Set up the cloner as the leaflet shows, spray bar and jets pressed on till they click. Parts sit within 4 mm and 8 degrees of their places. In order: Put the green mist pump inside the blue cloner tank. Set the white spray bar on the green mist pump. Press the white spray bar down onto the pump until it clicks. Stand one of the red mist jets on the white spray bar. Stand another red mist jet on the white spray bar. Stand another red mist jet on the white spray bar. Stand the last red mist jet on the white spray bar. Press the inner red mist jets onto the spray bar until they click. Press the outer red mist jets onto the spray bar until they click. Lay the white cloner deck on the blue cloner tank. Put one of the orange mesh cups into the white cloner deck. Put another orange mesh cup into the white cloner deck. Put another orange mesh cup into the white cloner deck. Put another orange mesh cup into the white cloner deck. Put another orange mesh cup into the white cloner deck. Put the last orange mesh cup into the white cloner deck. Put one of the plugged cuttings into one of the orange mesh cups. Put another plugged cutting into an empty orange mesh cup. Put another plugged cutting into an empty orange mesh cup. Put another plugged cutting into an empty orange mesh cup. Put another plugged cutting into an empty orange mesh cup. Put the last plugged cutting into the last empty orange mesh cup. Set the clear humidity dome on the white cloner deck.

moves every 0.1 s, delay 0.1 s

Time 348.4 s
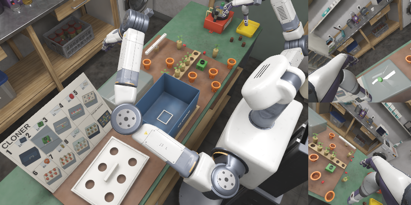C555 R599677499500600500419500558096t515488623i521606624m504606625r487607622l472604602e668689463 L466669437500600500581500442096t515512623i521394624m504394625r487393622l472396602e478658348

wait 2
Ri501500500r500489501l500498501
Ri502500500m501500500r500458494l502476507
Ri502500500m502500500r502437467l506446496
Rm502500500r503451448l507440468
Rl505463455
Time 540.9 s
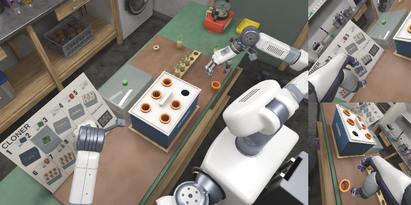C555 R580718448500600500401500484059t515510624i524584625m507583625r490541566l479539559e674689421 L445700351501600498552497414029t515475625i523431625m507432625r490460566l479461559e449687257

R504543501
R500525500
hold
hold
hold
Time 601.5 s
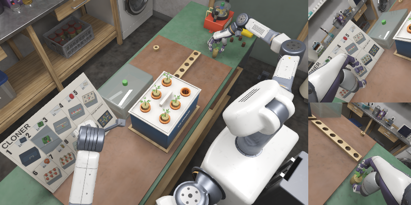C555 R591740515494598484406500535035t515522624i524571626m506572625r490540566l479539559e650681443 L445700351501600498552497414029t515475625i523431625m507432625r490460566l479461559e449687257

Rt500504500i500494500m500495500
Rt500504500i500494500m500495500
Rt500505500i500494500m500495500
Rt500499500i500499499m500495500
Rm500498500
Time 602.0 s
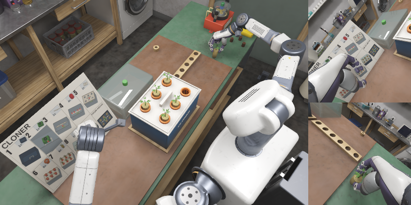C555 R591740515494598484406500535024t515525625i524564626m506565625r490540566l479539559e650681443 L445700351501600498552497414029t515475625i523431625m507432625r490460566l479461559e449687257

Rt500507498i499495498m500499499r500500499
Rt500510498i499494499r500500497l500500498
R499494498t500508499i499495500
R496479493500499500500r500500497l501500497
R490466483500498500500t501506499r500501498l501501498
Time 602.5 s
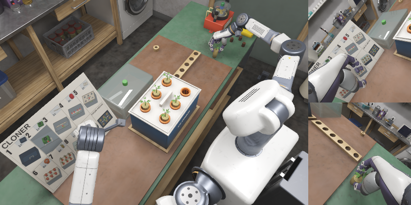C555 R591738514494598484406500535023t514526624i524563626m506564625r490540563l479539558e651680443 L445700351501600498552497414029t515475625i523431625m507432625r490460566l479461559e449687257

R482465469500496500500r500501498l500501498
R477469458500495500500
R474473452500494500500t502506499i499495498m500498499r500501498l500500499
R472474451500493500500t502507499i499494498
R472476452499493500500l500500499
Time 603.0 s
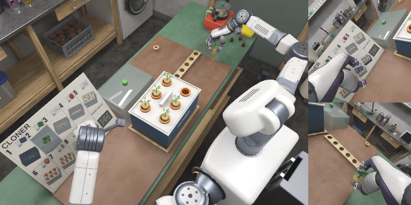C555 R581723497495599484404500528022t515526625i524563626m506564625r490541561l478540555e659681437 L445700351501600498552497414029t515475625i523431625m507432625r490460566l479461559e449687257

R472476451499494500500r500500499
R473475452499494500500
R472474451499494500500
R473475452499493500500
R472475451500493500500e494491503
